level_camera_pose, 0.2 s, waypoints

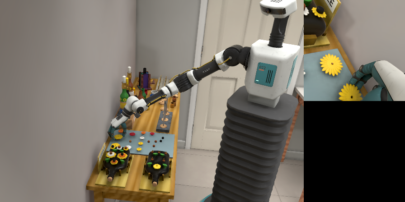R -166 954 1428, 0 100 0, -90 0 -44, 48, tips 15 14 124, 24 78 125, 6 78 125, -10 40 62, -21 40 56. Base. Camera 977, 2 45 89, 100 -4 0
R458738607500600500410500456048t500500500i500500500m500500500r500500500l500500500 B500500500

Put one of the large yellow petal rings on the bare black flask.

R459736606500600500410500456033t501509499i500495499m500496499r500500497l500500499
